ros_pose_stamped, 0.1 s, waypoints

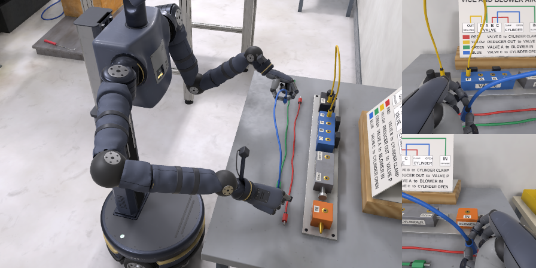R 602 -322 88, 24 57 -78, 97 -23 12, 3, tips 17 34 106, 19 59 108, 6 45 62, -10 44 55, -22 42 50. L 570 152 93, 27 -56 -78, -95 -28 -13, 3, tips 17 -34 106, 19 -58 108, 6 -45 62, -10 -43 56, -22 -42 51. Base. Camera 596 -1118 1057, -21 71 -68, 96 27 -1
right_pose: {position: {x: 0.6024, y: -0.3216, z: 0.0884}, orientation: {x: -0.729, y: -0.601, z: -0.290, w: 0.154}}
right_gripper: {position: 0.0031}
right_thumb: {thumb_x: 0.0171, thumb_y: 0.0339, thumb_z: 0.1059}
right_index: {index_x: 0.0188, index_y: 0.0588, index_z: 0.1075}
right_middle: {middle_x: 0.0063, middle_y: 0.0452, middle_z: 0.0622}
right_ring: {ring_x: -0.0102, ring_y: 0.0436, ring_z: 0.0552}
right_little: {little_x: -0.0218, little_y: 0.0417, little_z: 0.0505}
left_pose: {position: {x: 0.5695, y: 0.1521, z: 0.0926}, orientation: {x: 0.742, y: -0.584, z: 0.295, w: 0.146}}
left_gripper: {position: 0.0030}
left_thumb: {thumb_x: 0.0174, thumb_y: -0.0338, thumb_z: 0.1059}
left_index: {index_x: 0.0189, index_y: -0.0584, index_z: 0.1078}
left_middle: {middle_x: 0.0065, middle_y: -0.0453, middle_z: 0.0624}
left_ring: {ring_x: -0.0104, ring_y: -0.0430, ring_z: 0.0556}
left_little: {little_x: -0.0218, little_y: -0.0417, little_z: 0.0507}
base: {forward: 0.0000, left: 0.0000, turn_left: 0.000}

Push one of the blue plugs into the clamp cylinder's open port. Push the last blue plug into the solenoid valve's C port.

right_pose: {position: {x: 0.6128, y: -0.3091, z: 0.0893}, orientation: {x: -0.729, y: -0.577, z: -0.322, w: 0.179}}
right_gripper: {position: 0.0000}
right_thumb: {thumb_x: 0.0177, thumb_y: 0.0405, thumb_z: 0.1027}
right_index: {index_x: 0.0203, index_y: 0.0516, index_z: 0.1032}
right_middle: {middle_x: 0.0064, middle_y: 0.0444, middle_z: 0.0628}
right_ring: {ring_x: -0.0106, ring_y: 0.0432, ring_z: 0.0557}
right_little: {little_x: -0.0211, little_y: 0.0409, little_z: 0.0510}
left_pose: {position: {x: 0.5856, y: 0.1412, z: 0.0933}, orientation: {x: 0.742, y: -0.561, z: 0.327, w: 0.167}}
left_gripper: {position: 0.0000}
left_thumb: {thumb_x: 0.0175, thumb_y: -0.0408, thumb_z: 0.1028}
left_index: {index_x: 0.0194, index_y: -0.0501, index_z: 0.1035}
left_middle: {middle_x: 0.0065, middle_y: -0.0445, middle_z: 0.0629}
left_ring: {ring_x: -0.0102, ring_y: -0.0426, ring_z: 0.0557}
left_little: {little_x: -0.0209, little_y: -0.0406, little_z: 0.0523}
base: {forward: -0.0002, left: 0.0000, turn_left: 0.001}
